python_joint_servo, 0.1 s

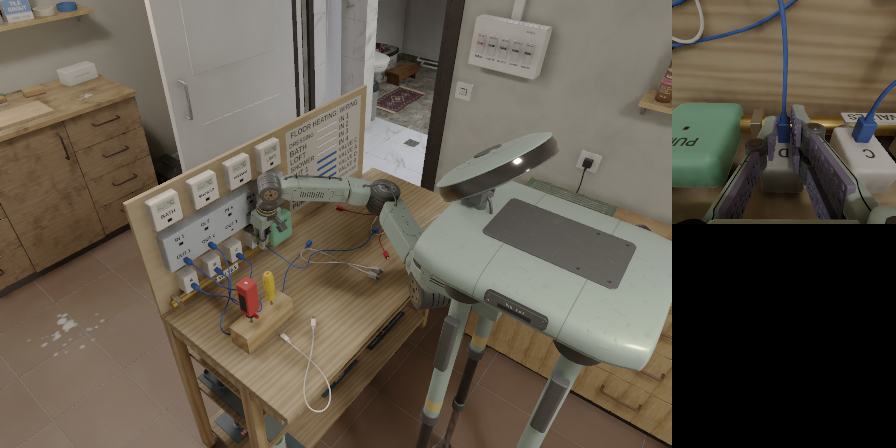R joints 38 98 -78 91 87 -93 53, 820 73 904, 24 0 -97, -1 100 0, 13. Torso joints 593. Base. Camera -126 860 1919, 49 -62 -62, -78 -63 1
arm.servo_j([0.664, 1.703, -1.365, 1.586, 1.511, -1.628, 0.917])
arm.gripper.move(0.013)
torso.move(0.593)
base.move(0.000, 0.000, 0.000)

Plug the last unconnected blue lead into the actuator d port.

arm.servo_j([0.660, 1.703, -1.366, 1.582, 1.511, -1.628, 0.916])
arm.gripper.move(0.027)
